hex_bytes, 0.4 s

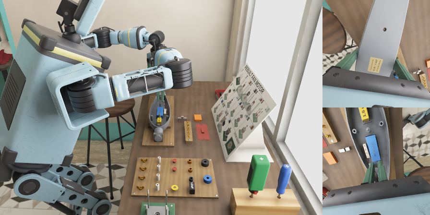R -6 629 1198, -1 100 -1, -100 -1 4, 11. L -25 590 1399, 0 100 0, 73 0 -68, 100. Base. Camera 716, 0 49 87, 100 0 0

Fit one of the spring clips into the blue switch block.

7FF80A86F800800800FFF8008008008008008002EA800800800
